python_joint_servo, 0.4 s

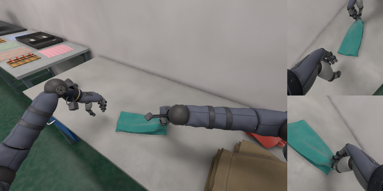R joints 74 39 -93 117 35 -76 82, 512 -98 864, 2 0 -100, 100 7 2, 2, tips 16 35 126, 23 51 126, 3 51 127, -12 47 121, -28 49 109. L joints 35 40 -21 102 66 -83 -20, 546 228 908, 0 0 -100, -64 77 0, 32, tips 15 -23 124, 21 -70 125, 4 -71 125, -12 -71 122, -28 -73 109. Torso joints 669. Base. Head 0 42. Camera 134 0 1388, 74 0 -67, 0 -100 0
right.servo_j([1.297, 0.688, -1.630, 2.047, 0.610, -1.323, 1.432])
right.gripper.move(0.002)
right.move_thumb(0.016, 0.035, 0.126)
right.move_index(0.023, 0.051, 0.126)
right.move_middle(0.003, 0.051, 0.127)
right.move_ring(-0.012, 0.047, 0.121)
right.move_little(-0.028, 0.049, 0.109)
left.servo_j([0.612, 0.695, -0.369, 1.776, 1.145, -1.451, -0.355])
left.gripper.move(0.032)
left.move_thumb(0.015, -0.023, 0.124)
left.move_index(0.021, -0.070, 0.125)
left.move_middle(0.004, -0.071, 0.125)
left.move_ring(-0.012, -0.071, 0.122)
left.move_little(-0.028, -0.073, 0.109)
torso.move(0.669)
base.move(0.000, 0.000, 0.000)
head.move(-0.001, 0.731)

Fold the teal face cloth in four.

right.servo_j([1.360, 0.678, -1.589, 2.001, 0.706, -1.324, 1.365])
right.gripper.move(0.000)
right.move_thumb(0.017, 0.054, 0.119)
right.move_index(0.020, 0.040, 0.122)
right.move_middle(0.004, 0.044, 0.123)
right.move_little(-0.028, 0.050, 0.109)
left.servo_j([0.612, 0.695, -0.369, 1.775, 1.145, -1.450, -0.355])
left.move_index(0.021, -0.071, 0.125)
left.move_middle(0.004, -0.071, 0.126)
left.move_ring(-0.012, -0.071, 0.121)
